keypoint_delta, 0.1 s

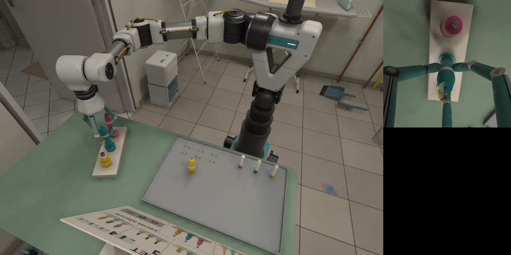R -326 608 533, 1 100 1, 93 -1 -37, 21, tips 0 -18 199, 14 8 199, -14 8 199. Base. Camera 704, 1 72 69, 100 -1 0

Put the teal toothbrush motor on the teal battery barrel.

R500514500514500495487500505t501523493i468481484m529481485 B500500500
